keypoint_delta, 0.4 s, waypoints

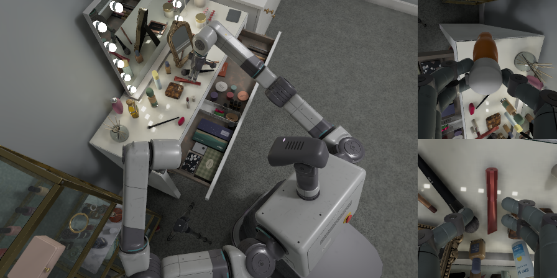R -55 899 713, -22 97 6, -25 0 -97, 33, tips 0 -26 145, 12 25 147, -12 25 147. L -190 750 224, -39 90 18, -81 -43 39, 28, tips 0 22 145, 12 -23 147, -12 -23 146. Camera 1727, 2 92 38, 100 -2 0

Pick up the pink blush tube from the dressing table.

R500500500499500496501500505t500500500i500500500m500500500 L476496665571538450557505471t500473487i500522492m500523491
